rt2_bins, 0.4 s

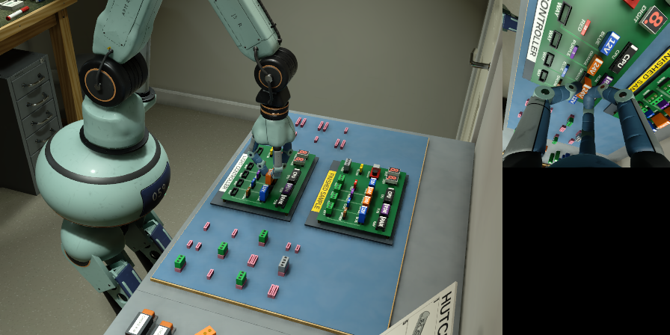R 362 -6 942, -1 -1 -100, 100 2 -1, 6, tips 0 -15 145, 5 8 142, -5 8 142. Base. Camera 687 -1028 1684, -28 78 -56, 94 35 1

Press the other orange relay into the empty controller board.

0 128 128 123 128 128 128 189 128 128 128 128 128 128 128 128 128 128 128 128
